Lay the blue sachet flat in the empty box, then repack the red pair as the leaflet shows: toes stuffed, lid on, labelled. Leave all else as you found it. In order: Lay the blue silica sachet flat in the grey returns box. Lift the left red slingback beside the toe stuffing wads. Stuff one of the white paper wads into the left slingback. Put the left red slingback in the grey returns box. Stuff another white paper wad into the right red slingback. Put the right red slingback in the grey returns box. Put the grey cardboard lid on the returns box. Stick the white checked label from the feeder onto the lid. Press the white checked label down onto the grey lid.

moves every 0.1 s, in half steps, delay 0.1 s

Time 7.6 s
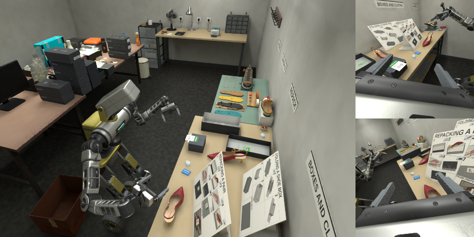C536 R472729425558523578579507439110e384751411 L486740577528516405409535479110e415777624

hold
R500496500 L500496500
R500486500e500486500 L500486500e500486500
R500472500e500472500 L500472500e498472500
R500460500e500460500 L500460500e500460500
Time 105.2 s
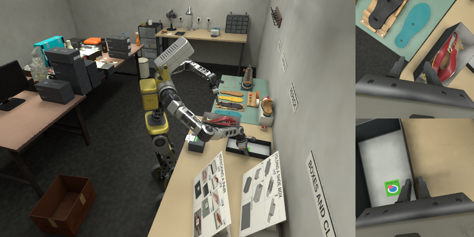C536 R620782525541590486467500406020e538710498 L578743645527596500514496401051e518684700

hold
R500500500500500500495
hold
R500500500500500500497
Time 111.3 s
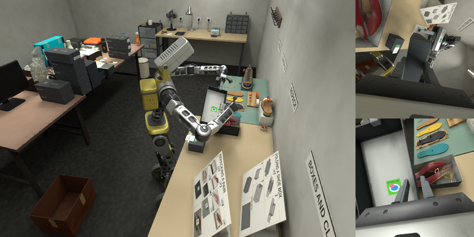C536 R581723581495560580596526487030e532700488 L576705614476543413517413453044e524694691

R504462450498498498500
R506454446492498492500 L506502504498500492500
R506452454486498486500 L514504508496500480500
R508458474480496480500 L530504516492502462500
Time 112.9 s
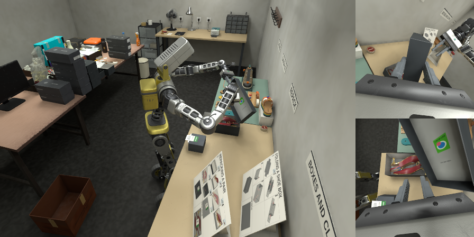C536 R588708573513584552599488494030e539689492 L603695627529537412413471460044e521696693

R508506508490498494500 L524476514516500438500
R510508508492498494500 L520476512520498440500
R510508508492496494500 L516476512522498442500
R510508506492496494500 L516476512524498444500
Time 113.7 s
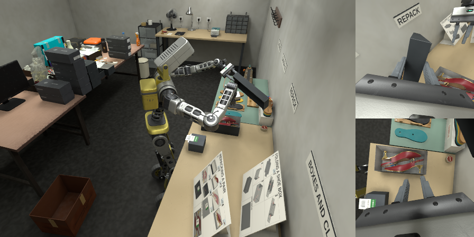C536 R592712576519590540598479501030e544689497 L611685632560527425429561465044e517699698

R512512506490496494500 L508484510534494448500
R512512506490496494500 L508488512538494450500
R512514506490498494500 L508492512538492452500
R512514506490498494500 L510498512538490456500
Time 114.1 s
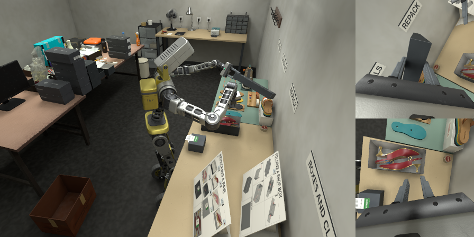C536 R595715577522591535597475506030e547689500 L613682635573521435460590484044e514700700

R510510506490496496500 L510504510534492464500
R504506502 L508504506520496478500
R502502500
hold
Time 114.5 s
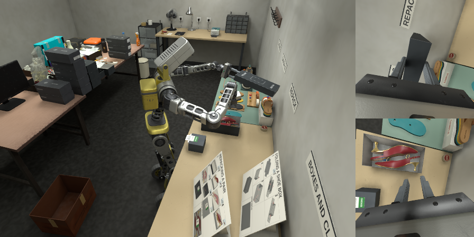C536 R596717578523593530596473509030e548689503 L615683637580516442481598501044e512700702

hold
hold
L500500500 B500500508
B500500521
R498500504500500498500 L498500504 B500500536
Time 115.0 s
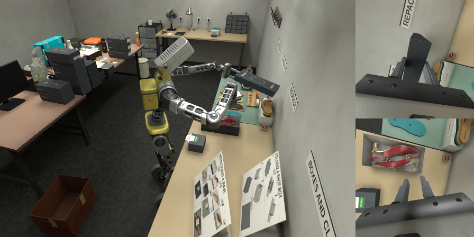C536 R597717579523593530596473509030e549689504 L615683637580516442481598501044e512700702

B500500549
R500500502 L498500504 B500500560
R500500502 L498500502500498498500 B500500568
B500500572
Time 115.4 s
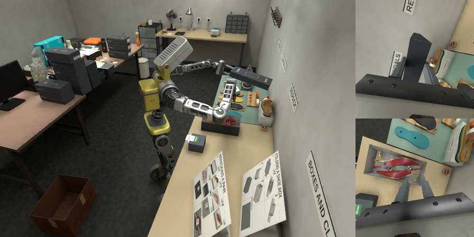C536 R597717598519592533593472522030e561689517 L607683659587516454481598498044e496700708

B500500572
B500500568
B500500562
B500500553
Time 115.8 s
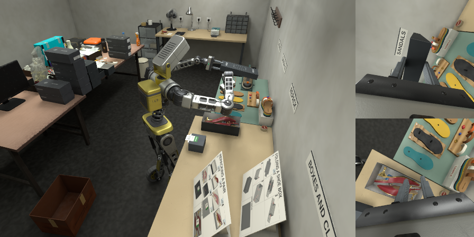C536 R593717628512592536587472542030e575689540 L589683689595516475482598494044e470700713

L502498498 B500500541
B500500526
R502500496 B500500511
L504500496500502500500 B495500500
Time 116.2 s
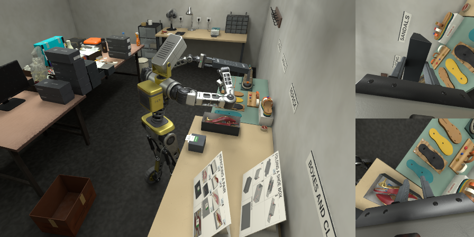C536 R587717644507592538580472553030e581689555 L576683704598516487483598492044e455700713

B485500494
B474500491
R496496496 L494494498 B463500488
B454501485
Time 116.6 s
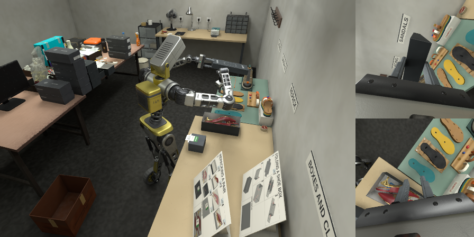C536 R584717639507592538581473552030e576689550 L574683699598516485483598492044e452700710

B446501483
B440501481
B436501479
L500498498 B434501478
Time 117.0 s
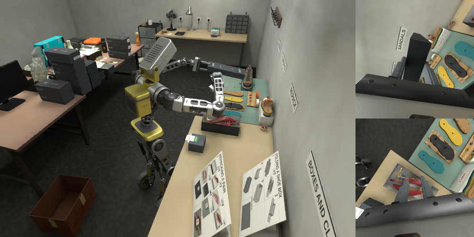C536 R568717618509592537583472548030e556689530 L561683679597516480482598493044e441700696

B434501478
R500500500 B436502479
B440502480
B445501482
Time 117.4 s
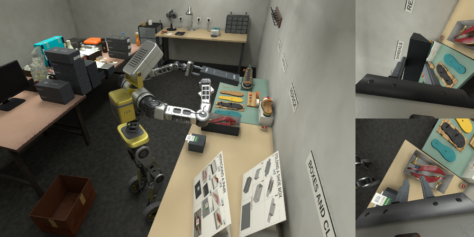C536 R547717593512592537586472542030e529689506 L544683654595516474482598494044e425700679

L500502502 B453500485
B462500488
B472500491
B483500494
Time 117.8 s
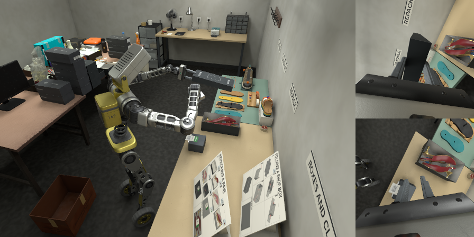C536 R532716577514592536588472538030e508689489 L531683638594516470482598495044e413700668

hold
hold
hold
L500498500
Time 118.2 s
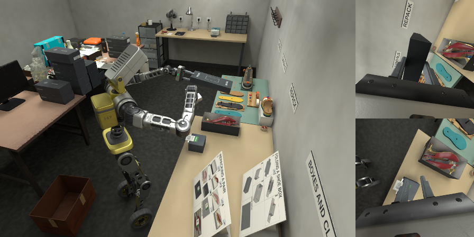C536 R527717572514592536589472537030e504689486 L527683633594516469482598495044e410700665

hold
hold
hold
R506502502 L508514488502500498500
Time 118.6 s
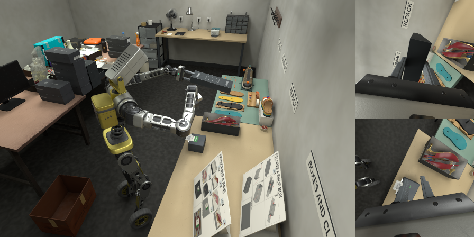C536 R527717573514592536589472537030e504689486 L528683634594516469482598495044e410700665

R512504506498500498500 L516530476
R518506508496502496500 L524554464504498498500
R522504508496502496500 L528570456506498496500
R524504508496502496500 L532586450508498494500
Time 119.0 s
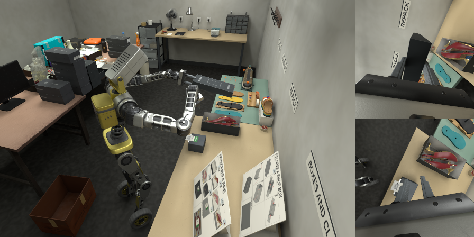C536 R530717574516593534589471537030e504689488 L531691628594516470483599498044e412703663

R526504510494504494500 L536594448510498494500
R528502512494504494500 L538598446510498494500
R528502514494504494500 L538600448510496496500
R530502514492504492500 L540602450510496496500
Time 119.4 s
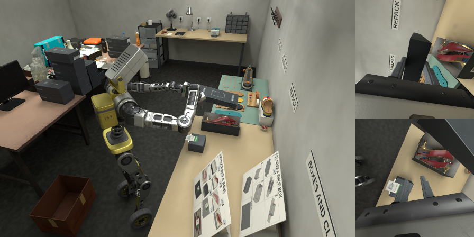C536 R536718576520593530588470536030e505688493 L539712617595514472487599505044e418716653

R530502516492504492500 L542600454512498494500
R528502516494504494500 L540594460512498494500
R522504512496502494500 L534584468508498496500
R516504508496502496500 L522562478506498498500
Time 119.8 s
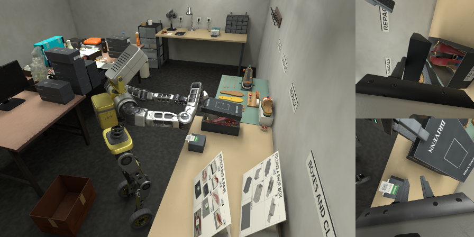C536 R542719579525594524588468535030e506686499 L548733607596512475491599512044e424725639

R510504506 L512540488
R504504504 L508524494
R502502502500500498500 L504516496
hold
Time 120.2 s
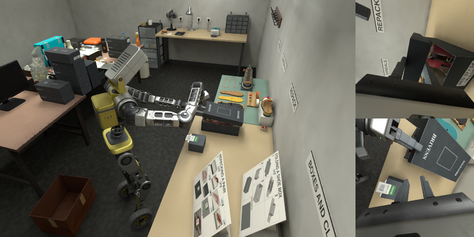C536 R544720580526594523588467535030e506686502 L551742604596512476491599514044e427727632

R500500500 L500502500
hold
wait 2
L502516500502498496500
L504532502504496496500
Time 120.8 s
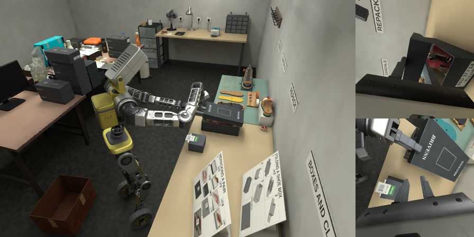C536 R544720581527594523587466535030e506686502 L551742604596512476491599514044e428727631

L502540502
L500534502
L500522506
L502508510
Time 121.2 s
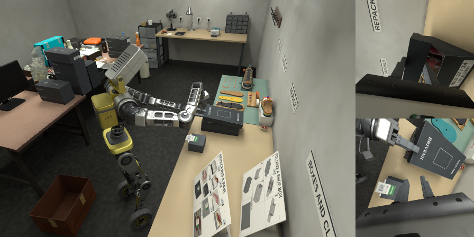C536 R544720580527594523587466535030e506686502 L551750605597511478492598516044e428728628

L502500514
L502502514
L502508514494500502500e510480512
L500514514488500506500
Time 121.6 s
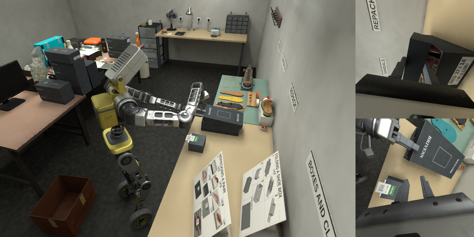C536 R544720580527594523587466535030e506686502 L552751606597511478492598516044e430726629

L498512514488502510500
L494512512490502514500
L494506508494502510500
hold
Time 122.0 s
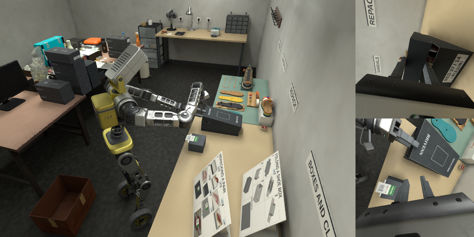C536 R544720581527594523587466535030e506686502 L551754610596517476485599508044e431720634

hold
hold
L500498500500502502510
L500494500500502504500
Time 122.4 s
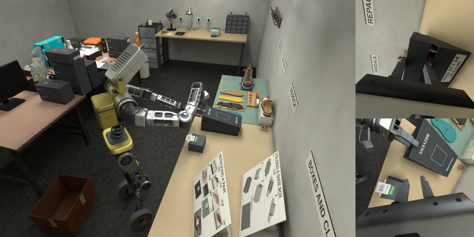C536 R544720580527594523587466535030e506686502 L551754610595517475484598507044e431720634

L498494500504500512500
L494496500506500522503
L492498502506500526500
L492500502506500526500
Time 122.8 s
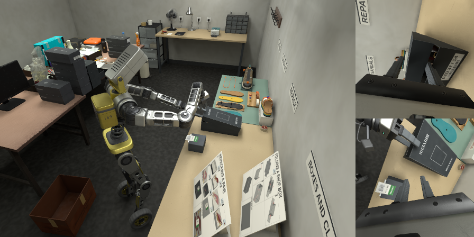C536 R544720580527594523587466535030e506686502 L551753610593526475475596509057e432717637

L492502502508500526500
L492502502508500526504
L492506502506500526500
L492508500506500524500
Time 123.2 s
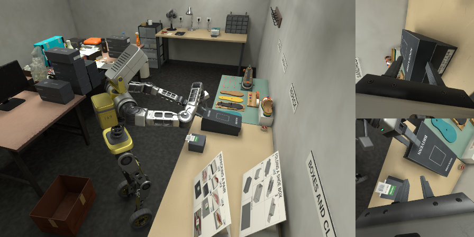C536 R544720580527594523587466535030e506686502 L549753611586545477457589514061e434708641

L496516500504500516500
L498522500502500510500
L498528500
L496524500
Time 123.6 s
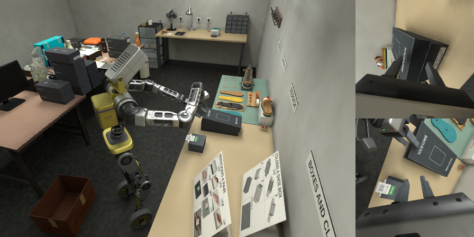C536 R544720580527594523587466535030e506686502 L548756611580557479446582516061e437703639

L490516504
L486508506
L486512504
L490518500
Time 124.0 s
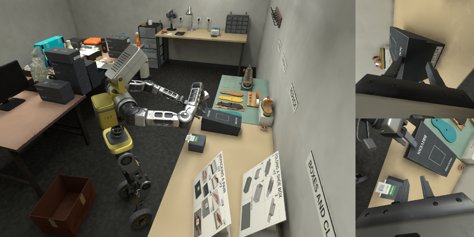C536 R544720580527594523587466535030e506686502 L546759612580556479446583516062e436705640

L492518500
hold
hold
hold
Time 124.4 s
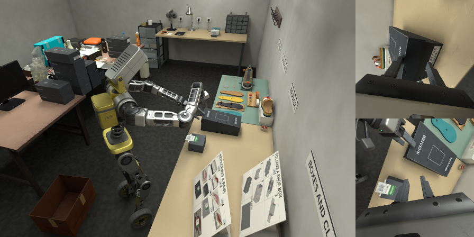C536 R544720580527594523587466535030e506686502 L545761612580556479446583516062e435706641

L498516500
L498526500
L496534502
L498530500502500502500
